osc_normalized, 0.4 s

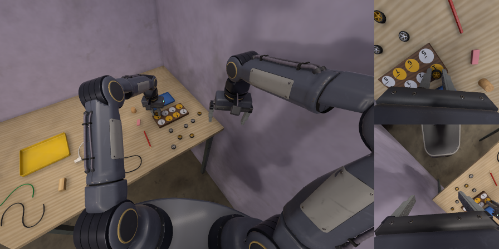R 434 -100 274, 0 0 -100, 0 100 0, 110. L 624 247 48, 1 -3 -100, 0 100 -3, 25. Camera 47 8 739, 60 6 -80, 11 -99 0

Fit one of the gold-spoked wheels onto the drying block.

[0.000, 0.000, 0.000, 0.000, 0.000, 0.000, -1.00, -0.003, 0.000, -0.036, 0.000, 0.000, 0.000, 0.65]
